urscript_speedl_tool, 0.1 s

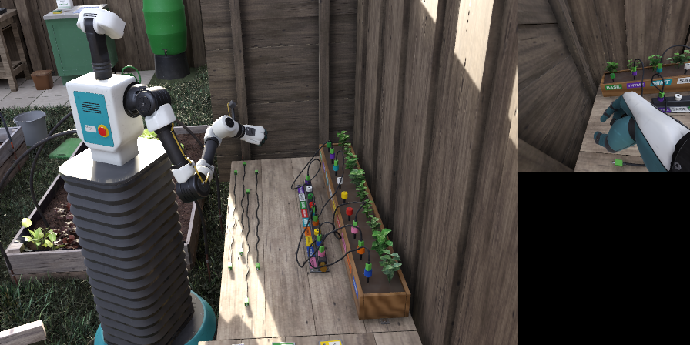R -50 898 2023, 14 66 74, 99 -1 -17, 11, tips 15 28 125, 15 65 125, 6 44 74, -10 40 66, -21 39 59. Base. Camera 1066, -3 47 88, 100 6 0

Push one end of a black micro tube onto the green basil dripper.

speedl(in_tool([0.000, 0.000, 0.000, 0.00, 0.00, 0.00]), a=5)
rq_move(227)
set_thumb([0.000, 0.000, 0.000])
set_index([0.000, 0.000, 0.000])
set_middle([0.000, 0.000, 0.000])
set_ring([0.000, 0.000, 0.000])
set_little([0.000, 0.000, 0.000])
set_base([-0.007, -0.002, 0.09])
